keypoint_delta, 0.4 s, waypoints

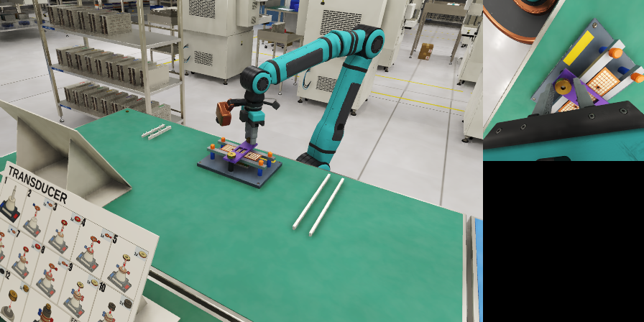R 67 573 1152, 0 100 0, 38 1 -92, 38. Camera 1460, 3 50 86, 100 -6 0

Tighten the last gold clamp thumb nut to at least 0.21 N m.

R500500501463500450535500549
